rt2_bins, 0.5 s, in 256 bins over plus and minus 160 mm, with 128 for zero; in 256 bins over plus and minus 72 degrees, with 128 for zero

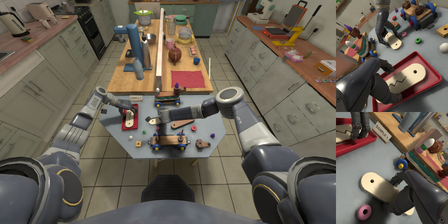R 538 47 15, 0 0 -100, 97 24 0, 49, tips 15 15 124, 24 79 125, 7 79 125, -10 40 62, -21 39 56. L 566 282 40, 0 0 -100, -14 99 0, 63, tips 15 -7 125, 24 -84 125, 6 -86 125, -10 -41 64, -22 -40 57. Base. Head 0 54. Camera 108 1 712, 58 0 -82, 0 -100 0

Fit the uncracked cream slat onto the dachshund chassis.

0 128 128 152 128 128 128 163 128 128 128 128 128 128 128 128 128 128 128 126 127 129 126 128 128 128 128 128 128 93 128 128 128 128 128 128 128 129 128 128 128 130 128 128 128 128 128 128 128 128
